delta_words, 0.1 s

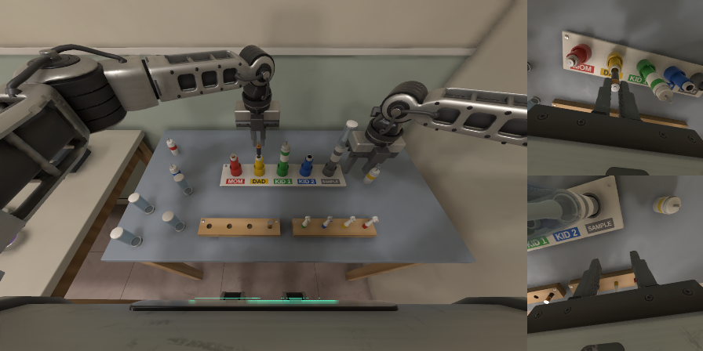R 267 401 310, 0 100 0, 100 0 -1, 46. L -15 371 391, 0 100 0, 100 0 0, 13. Base. Head 0 54. Camera 536, 0 81 58, 100 0 0

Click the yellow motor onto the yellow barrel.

R right 51 down 5 away 14 tipaway 0 L left 1 down 1 tipaway 0 close 3 B500500500
